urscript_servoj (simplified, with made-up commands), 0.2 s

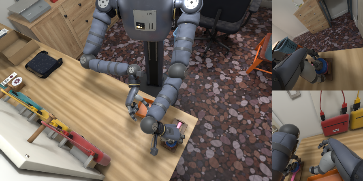R joints 53 19 -78 107 -4 -78 141, 569 61 140, 49 65 -58, 80 -60 0, 49, tips 15 3 124, 15 90 125, 6 43 74, -10 40 66, -21 39 60. L joints 57 -1 -27 40 -12 -111 112, 648 226 40, 0 0 -100, 21 -98 0, 66, tips 14 -6 124, 24 -87 125, 6 -87 126, -10 -40 66, -21 -39 59. Torso joints 716. Base. Camera 866 192 871, -49 -22 -84, -23 97 -12
right: servoj([0.9251, 0.3294, -1.3689, 1.8722, -0.0649, -1.3641, 2.4666])
right: rq_move(124)
right: set_thumb([0.015, 0.003, 0.124])
right: set_index([0.015, 0.090, 0.125])
right: set_middle([0.006, 0.043, 0.074])
right: set_ring([-0.010, 0.040, 0.066])
right: set_little([-0.021, 0.039, 0.060])
left: servoj([0.9981, -0.0221, -0.4710, 0.6974, -0.2126, -1.9328, 1.9626])
left: rq_move(79)
left: set_thumb([0.014, -0.006, 0.124])
left: set_index([0.024, -0.087, 0.125])
left: set_middle([0.006, -0.087, 0.126])
left: set_ring([-0.010, -0.040, 0.066])
left: set_little([-0.021, -0.039, 0.059])
set_torso([0.716])
set_base([0.000, 0.000, 0.0000])

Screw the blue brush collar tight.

right: set_thumb([0.015, 0.002, 0.124])
right: set_little([-0.021, 0.039, 0.059])
left: servoj([0.9940, -0.0176, -0.4757, 0.7075, -0.2113, -1.9275, 1.9478])
left: rq_move(134)
left: set_thumb([0.015, -0.018, 0.124])
left: set_index([0.024, -0.075, 0.125])
left: set_middle([0.006, -0.075, 0.126])
set_base([0.000, 0.000, -0.0001])
